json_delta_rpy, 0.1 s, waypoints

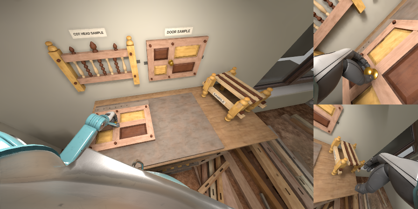R 470 -426 417, 21 -2 -98, 97 -10 21, 58, tips 15 11 125, 21 84 126, 5 84 126. L 338 410 79, 0 0 -100, -89 -47 0, 23, tips 15 -28 124, 23 -66 125, 6 -65 125. Base. Head 19 50. Camera 92 25 703, 61 21 -77, 33 -95 0

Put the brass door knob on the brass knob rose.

{"right": {"position": {"x": 0.6, "y": 0.4, "z": -0.2}, "rotation": {"roll": -0.2, "pitch": 0.1, "yaw": 0.0}, "thumb": {"thumb_x": 0.1, "thumb_y": 0.2, "thumb_z": 0.0}, "index": {"index_x": 0.0, "index_y": 0.6, "index_z": 0.0}, "middle": {"middle_x": 0.0, "middle_y": 0.2, "middle_z": 0.0}}, "left": {"position": {"x": 0.0, "y": 0.1, "z": -0.9}, "rotation": {"roll": 0.4, "pitch": 0.2, "yaw": -21.1}, "grip": 0.09, "thumb": {"thumb_x": 0.3, "thumb_y": -8.9, "thumb_z": -2.2}, "index": {"index_x": -0.4, "index_y": 4.4, "index_z": -1.2}, "middle": {"middle_x": 0.0, "middle_y": 3.7, "middle_z": -1.3}}, "head": {"pan": -0.9, "tilt": 0.1}}
